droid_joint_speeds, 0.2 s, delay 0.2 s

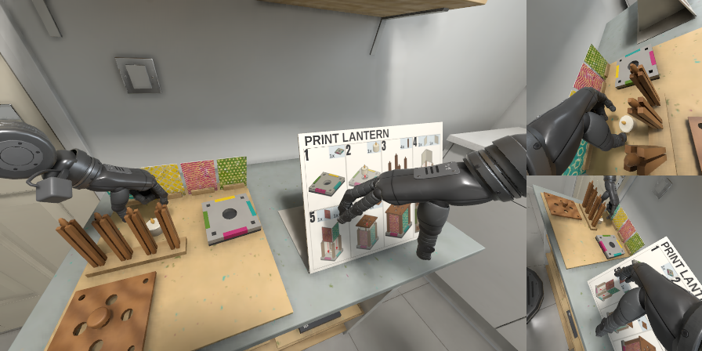R joints 132 82 -75 130 116 -82 11, 356 -248 162, 0 0 -100, 71 71 0, 96, tips 15 -12 123, 21 106 124, 4 106 125, -13 107 122, -28 104 102. L joints 115 56 -87 103 102 -64 -5, 542 185 74, 0 0 -100, -61 79 0, 31, tips 15 -15 125, 15 -78 125, 6 -43 75, -10 -40 66, -21 -39 60. Torso joints 130. Base. Head -10 21. Camera 215 -17 396, 80 -17 -58, -18 -98 5

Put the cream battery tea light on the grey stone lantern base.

[0.00, 0.00, 0.00, 0.00, 0.00, 0.00, 0.00, 0.00, 0.000, 0.000, 0.000, 0.000, 0.000, 0.000, 0.000, 0.000, 0.000, 0.000, 0.000, 0.000, 0.000, 0.000, 0.000, 0.00, 0.02, -0.21, 0.08, -0.11, 0.20, 0.01, 0.73, 0.000, -0.022, 0.000, -0.001, 0.017, 0.003, 0.000, 0.000, 0.000, 0.000, 0.000, 0.000, 0.000, 0.000, 0.000, 0.000, 0.000, 0.000, 0.00, 0.00, 0.00]
